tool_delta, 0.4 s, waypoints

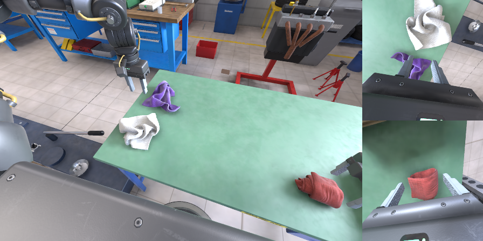R 545 501 108, -5 99 -16, -31 -17 -93, 100. L -175 367 451, 0 100 0, -97 0 26, 46. Base. Head 15 52. Camera 1368, 0 79 62, 100 0 0

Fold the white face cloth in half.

R503503435510500500500 L500500500 B500500500 E500500
